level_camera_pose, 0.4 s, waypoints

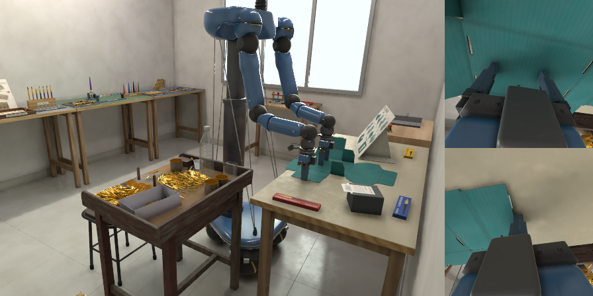R 403 580 1369, 0 100 -1, -55 -1 -83, 0. L 573 582 1618, 0 100 0, -55 0 -84, 90. Base. Camera 596, 1 30 95, 100 -2 0
R601645592500600499445499417000 L643645655500600500445500416090 B500500500

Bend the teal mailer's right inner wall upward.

R603637595500600500445500417000 L643648655500600500445500416090
